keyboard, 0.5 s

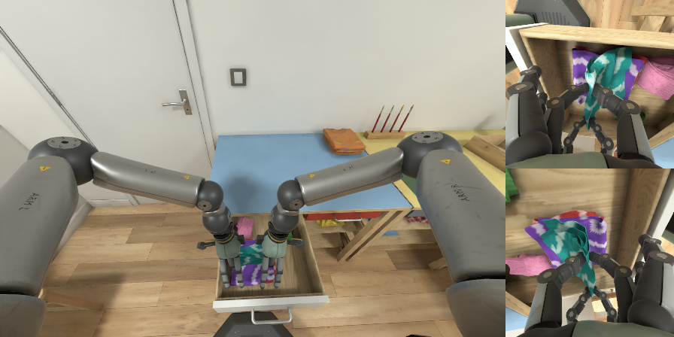R 51 641 214, -15 98 -12, 4 -12 -99, 0, tips 0 -13 144, 23 78 145, 0 5 146, -23 82 144. L -59 639 212, 16 98 -12, -1 12 99, 0, tips 0 10 144, 23 -77 146, 0 -6 147, -23 -78 145. Base. Camera 1414, 0 69 73, 100 0 0

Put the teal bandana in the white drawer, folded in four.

R> d2 f11 s22 k9 q1 L> d2 f11 s22 k9 e1
